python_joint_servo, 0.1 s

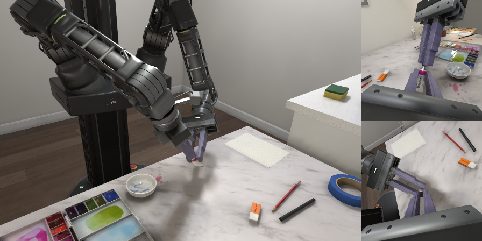R joints 16 54 28 74 -12 60 -70, 602 -52 117, -7 53 -85, 98 -14 -17, 12. L joints -36 61 -39 117 -41 -66 2, 596 -24 87, 63 -68 -38, -78 -55 -30, 20. Torso joints 531. Camera 1062 -446 512, -70 55 -44, 61 79 3
right.servo_j([0.276, 0.946, 0.489, 1.285, -0.208, 1.044, -1.220])
right.gripper.move(0.012)
left.servo_j([-0.629, 1.069, -0.685, 2.043, -0.719, -1.150, 0.030])
left.gripper.move(0.020)
torso.move(0.531)

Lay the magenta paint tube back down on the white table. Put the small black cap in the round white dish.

right.servo_j([0.275, 0.945, 0.488, 1.286, -0.207, 1.043, -1.215])
right.gripper.move(0.007)
left.servo_j([-0.629, 1.068, -0.685, 2.043, -0.720, -1.150, 0.031])
left.gripper.move(0.015)
